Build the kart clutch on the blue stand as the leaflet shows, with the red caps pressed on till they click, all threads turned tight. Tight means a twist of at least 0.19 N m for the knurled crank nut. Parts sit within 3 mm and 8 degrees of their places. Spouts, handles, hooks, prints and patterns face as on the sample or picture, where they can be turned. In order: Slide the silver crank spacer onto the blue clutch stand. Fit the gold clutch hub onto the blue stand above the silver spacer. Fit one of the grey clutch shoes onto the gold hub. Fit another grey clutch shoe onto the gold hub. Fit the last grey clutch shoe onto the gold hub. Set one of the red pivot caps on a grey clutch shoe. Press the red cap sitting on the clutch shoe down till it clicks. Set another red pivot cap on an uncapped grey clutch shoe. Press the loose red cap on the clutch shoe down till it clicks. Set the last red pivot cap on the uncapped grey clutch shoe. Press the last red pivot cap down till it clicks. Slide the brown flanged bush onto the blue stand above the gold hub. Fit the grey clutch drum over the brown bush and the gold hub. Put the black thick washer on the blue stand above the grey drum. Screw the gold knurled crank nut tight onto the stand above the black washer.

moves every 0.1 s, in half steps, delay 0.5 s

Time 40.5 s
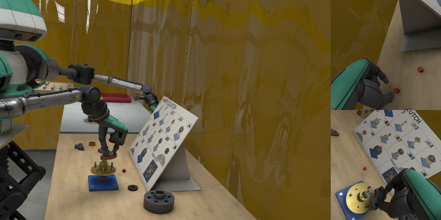C511 R460590491500600500569500572005t515533624i515561625m507545562r490543555l478542551e391543408 L497604630502600500418501558011t515472624i515435625m506456574r490460566l479461560e396543642

hold
hold
R497498501
hold
hold
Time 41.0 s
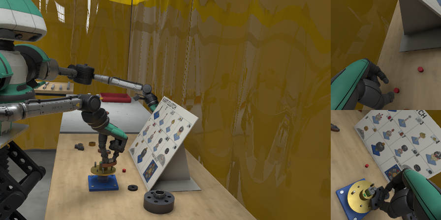C511 R460593492500600500569500572005t515533624i515561625m507545562r490543555l478542551e391544408 L497604630502600500418501558011t515472624i515435625m506456574r490460566l479461560e396543642

hold
R500498500503498503500
R501500498508500506500
R502500496508500506500
R500500496
R498502499502500501500
R499506502
R499510502
